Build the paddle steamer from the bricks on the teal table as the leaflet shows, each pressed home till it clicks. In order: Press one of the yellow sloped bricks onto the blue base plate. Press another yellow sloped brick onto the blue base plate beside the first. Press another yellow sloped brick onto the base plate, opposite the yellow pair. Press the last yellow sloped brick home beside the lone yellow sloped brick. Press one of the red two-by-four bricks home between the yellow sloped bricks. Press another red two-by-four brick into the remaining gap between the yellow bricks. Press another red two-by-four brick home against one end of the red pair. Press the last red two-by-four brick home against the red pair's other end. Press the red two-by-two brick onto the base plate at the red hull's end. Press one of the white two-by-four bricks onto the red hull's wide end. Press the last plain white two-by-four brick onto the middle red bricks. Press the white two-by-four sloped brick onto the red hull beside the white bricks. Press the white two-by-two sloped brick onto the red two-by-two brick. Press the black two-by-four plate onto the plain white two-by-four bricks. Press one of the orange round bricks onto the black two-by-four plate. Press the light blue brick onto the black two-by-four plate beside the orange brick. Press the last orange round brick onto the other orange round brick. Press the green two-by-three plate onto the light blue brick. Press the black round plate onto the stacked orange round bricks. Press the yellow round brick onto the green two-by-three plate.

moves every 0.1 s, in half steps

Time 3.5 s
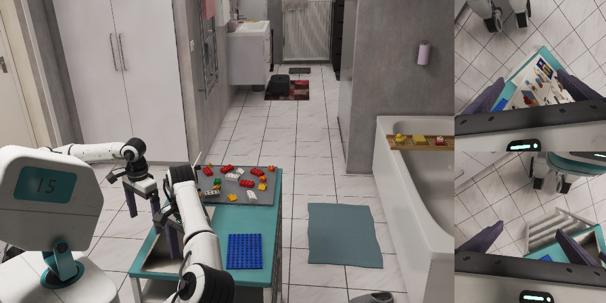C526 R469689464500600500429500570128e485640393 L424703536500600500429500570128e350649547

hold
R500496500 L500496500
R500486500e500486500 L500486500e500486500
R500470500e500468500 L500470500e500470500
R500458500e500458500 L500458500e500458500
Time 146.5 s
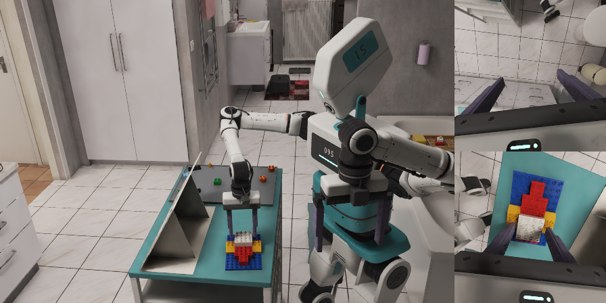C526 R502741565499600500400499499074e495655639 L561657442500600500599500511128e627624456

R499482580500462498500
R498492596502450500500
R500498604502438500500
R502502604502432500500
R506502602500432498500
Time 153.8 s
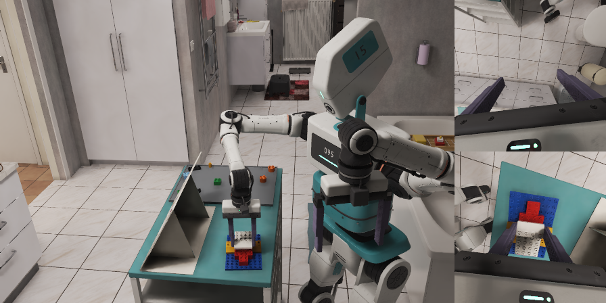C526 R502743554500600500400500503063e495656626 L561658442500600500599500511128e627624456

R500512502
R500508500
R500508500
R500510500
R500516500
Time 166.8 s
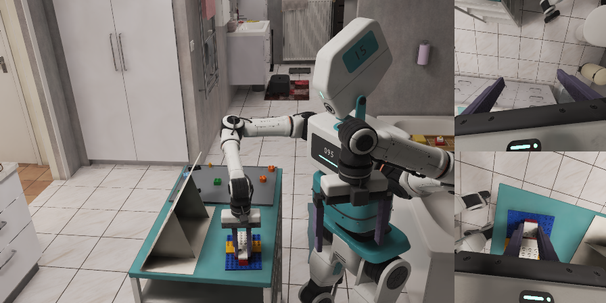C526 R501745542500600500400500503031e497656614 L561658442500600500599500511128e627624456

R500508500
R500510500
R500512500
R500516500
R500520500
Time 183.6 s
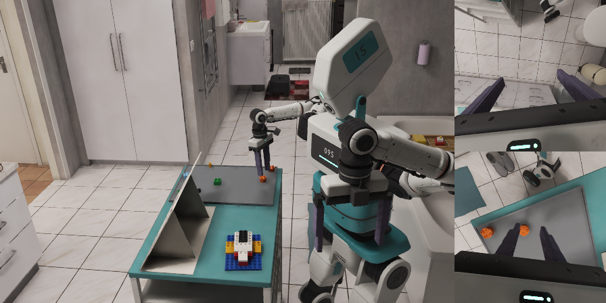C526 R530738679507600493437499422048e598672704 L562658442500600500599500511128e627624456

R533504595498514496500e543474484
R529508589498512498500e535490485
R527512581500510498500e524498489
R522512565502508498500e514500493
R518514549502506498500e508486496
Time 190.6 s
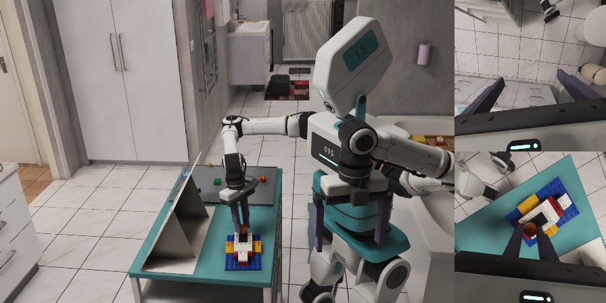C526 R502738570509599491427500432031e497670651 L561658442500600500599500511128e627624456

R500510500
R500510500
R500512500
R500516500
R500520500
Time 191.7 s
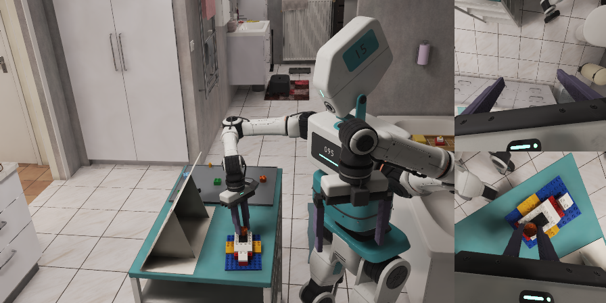C526 R502740570509599490427500432031e498671651 L562658442500600500599500511128e627624456

R500500500
hold
hold
R500490500
R500478502
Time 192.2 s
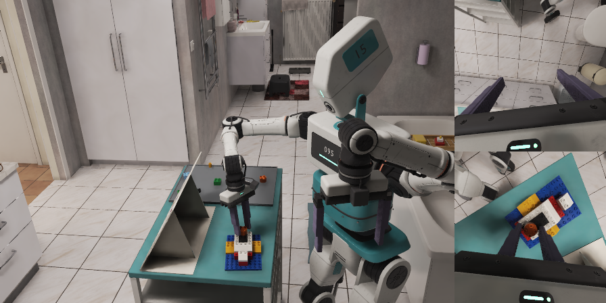C526 R502739570509599490427500432042e498671651 L561658442500600500599500511128e627624456

R500464510
R499460522502502500506
R496472550502504502500e512476542
R495488578504506502500
R494496596504508502500
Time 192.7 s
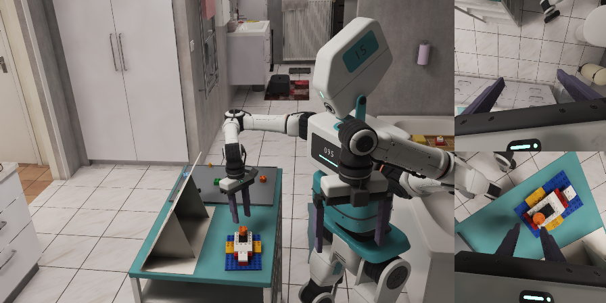C526 R502732580507599492425500434048e501666661 L562658442500600500599500511128e627624456

R494500602502508502500
R496504604502510502500
R496506604504512500500
R492506604506512500500
R488504606506510502500
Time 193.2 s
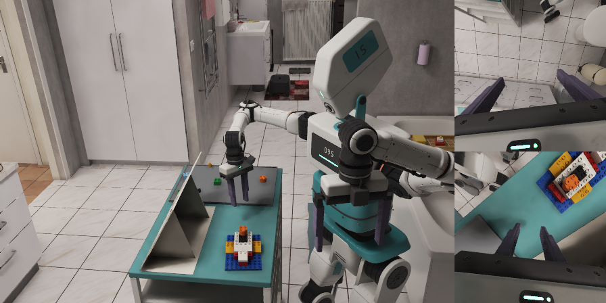C526 R500732609504600493419500442048e517666686 L562658442500600500599500511128e627624456

R484504603504512502500
R480504603504512502500
R472506601504512502500
R466506599504514500500
R460506597504514500500
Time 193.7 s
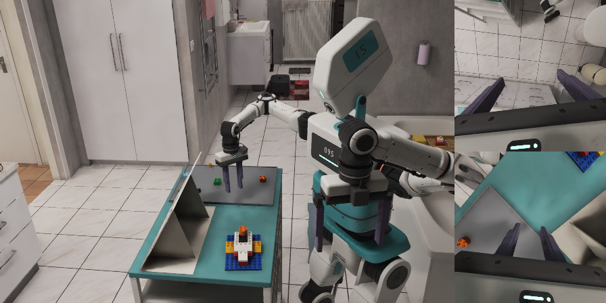C526 R494733637502600495413500451048e537664700 L562658442500600500599500511128e627624456

R455506594506514502500
R449506590506514502500
R443506588504514502500
R437508584504512502500
R433508580506512502500
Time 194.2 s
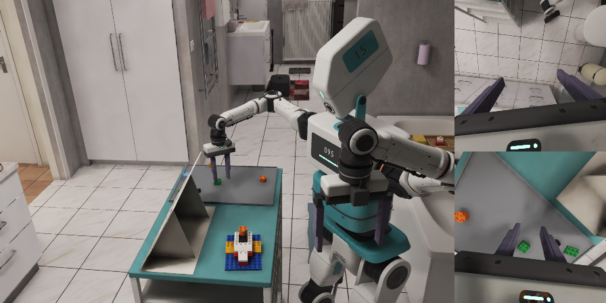C526 R480735662501600498407500463048e543663703 L562658442500600500599500511128e627624456

R427508575506512502500
R423508571506512502500
R419508567504512502500
R418508565504512504500e449506472
R416508565506510504500e443504466
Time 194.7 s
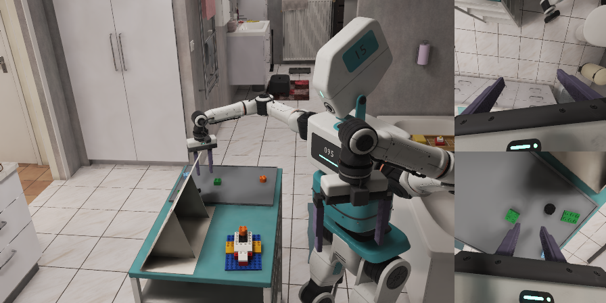C526 R459737682500600501403501474048e532665697 L561657442500600500599500511128e627624456

R418508563506510502500e436504458
R422508559504508502500e434506450
R428508553504506504500
R442512540504504502500
R461516527504504502500
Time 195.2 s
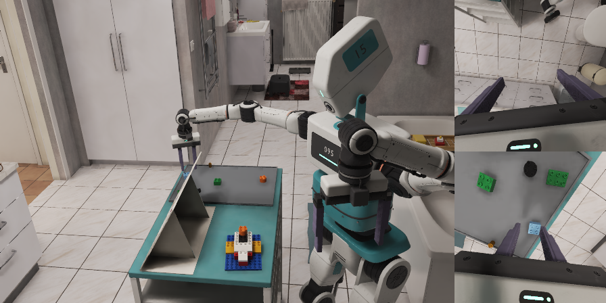C526 R442740696500600504402500481048e514667683 L561658442500600500599500511128e627624456

R478518511
R490518504
R496512500
hold
hold
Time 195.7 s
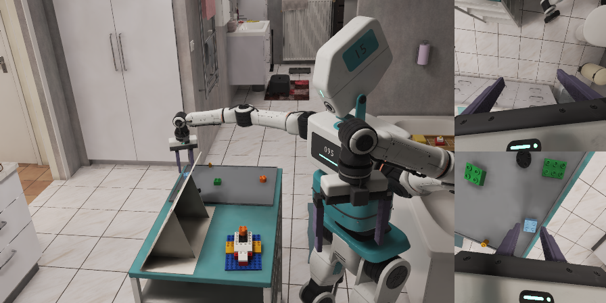C526 R438744699499600505402500482048e511668679 L561658442500600500599500511128e627624456

hold
R500512500
R500524500
R500530498
R500528498500500500460
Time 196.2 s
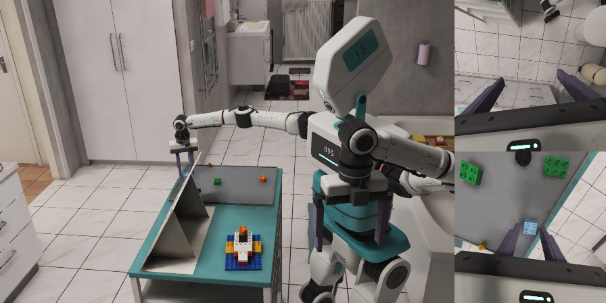C526 R438747699499600505402500482048e511670678 L561658442500600500599500511128e627624456

R500520500500500500460
R500510500500500500460
hold
R500500500500500500460
hold
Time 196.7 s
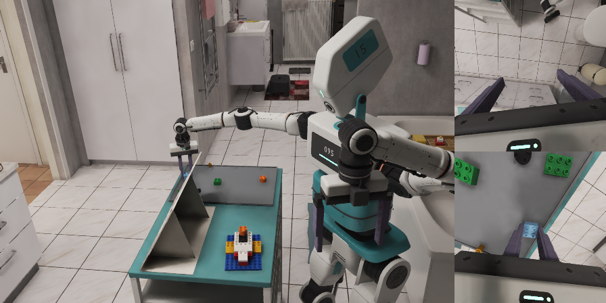C526 R438751699499600505402500482031e510671677 L561658442500600500599500511128e627624456

hold
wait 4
R502490500
R506478496
R516468491
R531462483
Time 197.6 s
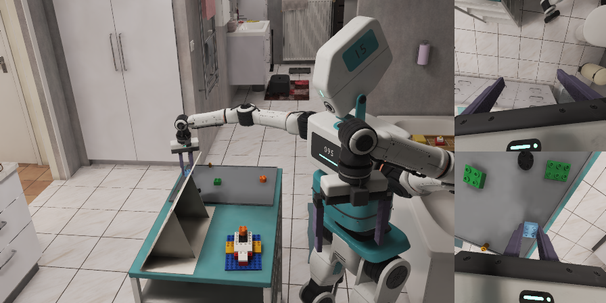C526 R440745697499600506402500482031e513669681 L561658442500600500599500511128e627624456

R551462474498502500500
R567464464
R582470455498502498500
R590474447498504498500
R592480439498504498500
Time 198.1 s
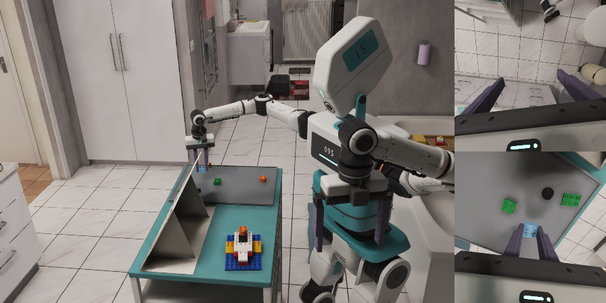C526 R460737686498600506401499484031e533664698 L561658442500600500599500511128e627624456

R589482433498504498500
R581484425498506496500
R571486417
R561488408498504498500
R556490404498506498500
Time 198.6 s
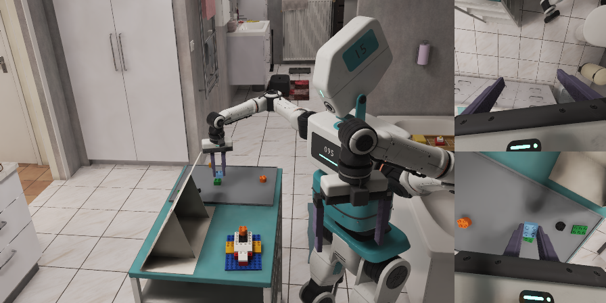C526 R480733663498600506401499489031e543662703 L561658442500600500599500511128e627624456

R548490400498506498500
R542492395498504498500
R538492395500504498500
R534492395500506498500
R528494393498506498500
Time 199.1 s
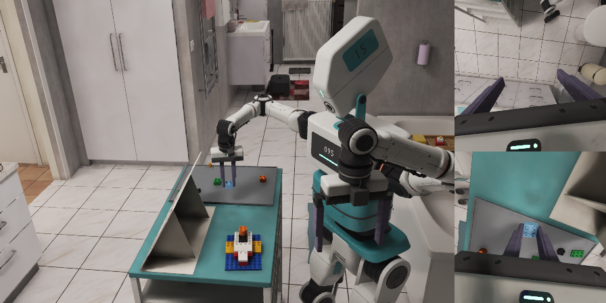C526 R490730635499600506400500494031e531664697 L562658442500600500599500511128e627624456

R526496391498504498500e426502445 Le500500500
R522494391498504500500
R518492393500506502500
R518496393500506500500
R516498391498504500500
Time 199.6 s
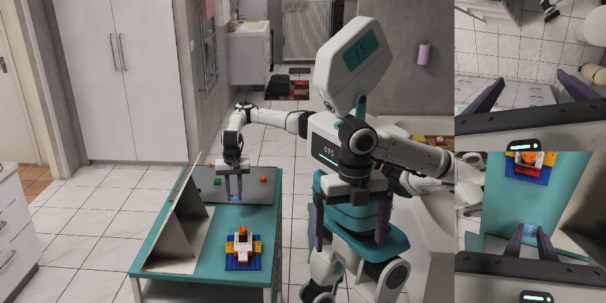C526 R496729605500600506400500499031e510665678 L561658442500600500599500511128e627624456

R516496391498504500500
R518496391498504500500e450498402
R516496391498504500500e458492394
R516498395498504500500
R514502404
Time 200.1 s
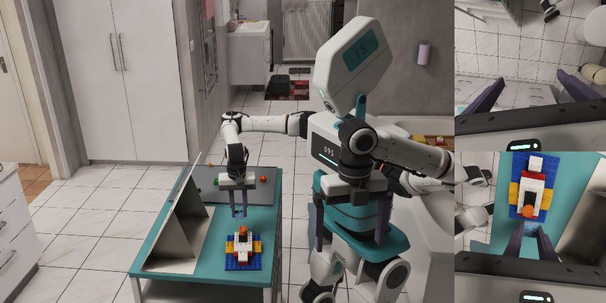C526 R500728576501600506400500502031e497665650 L561658442500600500599500511128e627623456

R511506420498502502500
R508508438
R508508454498502500500
R505510470
R501510482
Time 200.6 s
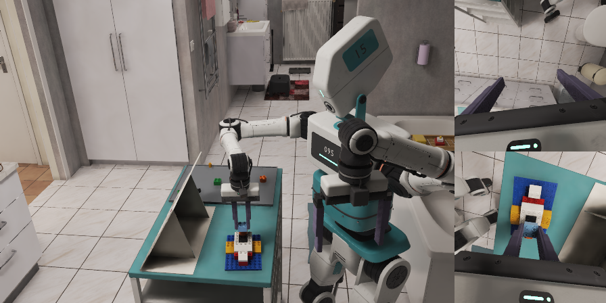C526 R502731562500600505400500504031e495666634 L561658442500600500599500511128e627623456

R500510492
R500508496
hold
hold
hold
R500506502
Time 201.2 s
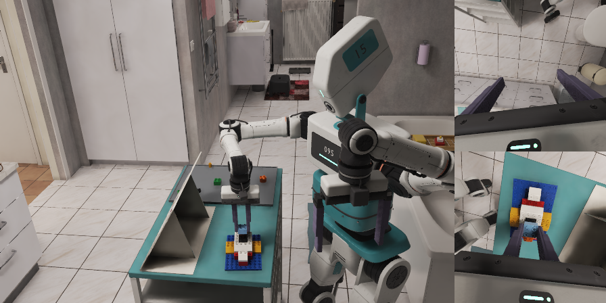C526 R502732561500600505400500504031e495667633 L561658442500600500599500511128e627623456

R500514502
R500520500
R500520500
R500518500
R500516502
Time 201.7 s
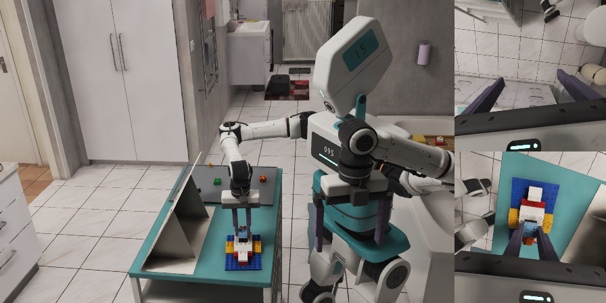C526 R502736561500600505400500504031e495669633 L561658442500600500599500511128e627623456

R500512502
R500508500
R500508500
R500510500
R500512500
